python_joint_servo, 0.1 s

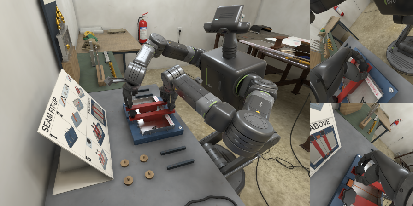R joints 123 -2 -109 63 97 -114 145, 567 -42 897, 0 0 -100, 3 -100 0, 35, tips 15 21 124, 25 71 126, 6 72 125, -10 42 57, -22 41 52. L joints 108 40 -82 116 119 -67 -34, 380 38 897, 0 0 -100, 30 95 0, 35, tips 16 -22 125, 23 -71 126, 7 -71 125, -10 -42 56, -22 -42 51. Torso joints 149. Base. Camera 677 658 1353, -28 -79 -55, -95 32 2
right.servo_j([2.141, -0.037, -1.896, 1.101, 1.689, -1.995, 2.537])
right.gripper.move(0.035)
right.move_thumb(0.015, 0.021, 0.124)
right.move_index(0.025, 0.071, 0.126)
right.move_middle(0.006, 0.072, 0.125)
right.move_ring(-0.010, 0.042, 0.057)
right.move_little(-0.022, 0.041, 0.052)
left.servo_j([1.894, 0.697, -1.432, 2.021, 2.070, -1.169, -0.585])
left.gripper.move(0.035)
left.move_thumb(0.016, -0.022, 0.125)
left.move_index(0.023, -0.071, 0.126)
left.move_middle(0.007, -0.071, 0.125)
left.move_ring(-0.010, -0.042, 0.056)
left.move_little(-0.022, -0.042, 0.051)
torso.move(0.149)
base.move(0.000, 0.000, 0.000)

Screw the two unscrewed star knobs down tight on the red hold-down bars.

right.servo_j([2.242, 0.021, -1.968, 1.303, 1.665, -1.814, 2.351])
right.gripper.move(0.044)
right.move_thumb(0.015, 0.015, 0.124)
right.move_index(0.025, 0.078, 0.126)
right.move_middle(0.006, 0.078, 0.125)
right.move_ring(-0.010, 0.041, 0.058)
right.move_little(-0.021, 0.041, 0.053)
left.servo_j([1.971, 0.760, -1.493, 2.146, 1.907, -1.034, -0.201])
left.gripper.move(0.043)
left.move_thumb(0.016, -0.017, 0.125)
left.move_index(0.023, -0.077, 0.126)
left.move_middle(0.007, -0.077, 0.125)
left.move_ring(-0.010, -0.042, 0.058)
left.move_little(-0.021, -0.041, 0.052)
torso.move(0.148)
